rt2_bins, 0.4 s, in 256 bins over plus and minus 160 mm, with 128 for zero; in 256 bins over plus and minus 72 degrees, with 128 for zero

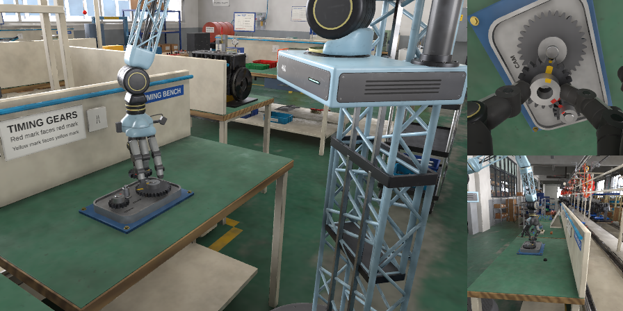R 575 -276 953, 0 0 -100, -38 93 0, 33, tips 0 -29 175, 30 96 176, 0 27 177, -30 96 176. Camera 496 895 1416, -18 -92 -35, -98 19 2

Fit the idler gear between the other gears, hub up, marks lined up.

0 158 143 116 128 129 137 225 128 128 128 128 128 128 128 128 128 128 128 128
